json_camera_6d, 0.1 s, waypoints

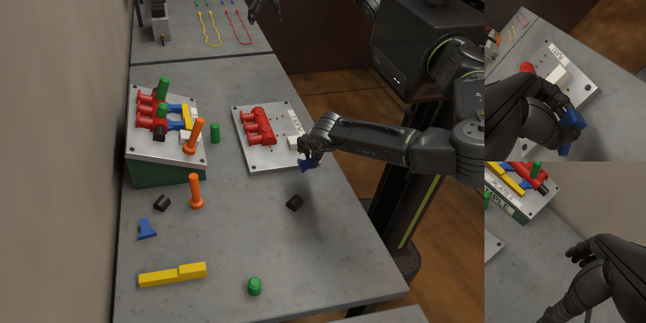R 80 -480 1208, 0 73 68, -99 11 -13, 81, tips 13 -10 103, 18 89 104, 3 90 105, -11 90 102, -24 88 86. L 194 -2 980, 0 74 68, 12 67 -73, 17, tips 13 -25 104, 20 -55 105, 5 -54 105, -8 -35 47, -18 -35 42. Base. Camera 749, 0 -73 -68
{"right": {"position": [0.080, -0.480, 1.208], "rotation": [0.171, 0.675, -0.717, -0.985, 0.115, -0.127], "gripper": 0.081, "thumb": [0.013, -0.010, 0.103], "index": [0.018, 0.089, 0.104], "middle": [0.003, 0.090, 0.105], "ring": [-0.011, 0.090, 0.102], "little": [-0.024, 0.088, 0.086]}, "left": {"position": [0.194, -0.002, 0.980], "rotation": [0.993, -0.083, 0.090, 0.122, 0.670, -0.732], "gripper": 0.017, "thumb": [0.013, -0.025, 0.104], "index": [0.020, -0.055, 0.105], "middle": [0.005, -0.054, 0.105], "ring": [-0.008, -0.035, 0.047], "little": [-0.018, -0.035, 0.042]}, "base": [0.000, 0.000, 0.000]}

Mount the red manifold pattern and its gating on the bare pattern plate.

{"right": {"position": [0.080, -0.480, 1.208], "rotation": [0.170, 0.672, -0.720, -0.985, 0.115, -0.125], "gripper": 0.081, "thumb": [0.013, -0.010, 0.103], "index": [0.018, 0.089, 0.104], "middle": [0.003, 0.090, 0.105], "ring": [-0.011, 0.090, 0.102], "little": [-0.024, 0.088, 0.086]}, "left": {"position": [0.161, -0.089, 1.059], "rotation": [0.996, -0.054, 0.065, 0.084, 0.684, -0.725], "gripper": 0.002, "thumb": [0.015, -0.041, 0.098], "index": [0.019, -0.046, 0.103], "middle": [0.004, -0.046, 0.101], "ring": [-0.008, -0.035, 0.047], "little": [-0.018, -0.034, 0.043]}, "base": [0.000, 0.000, 0.001]}
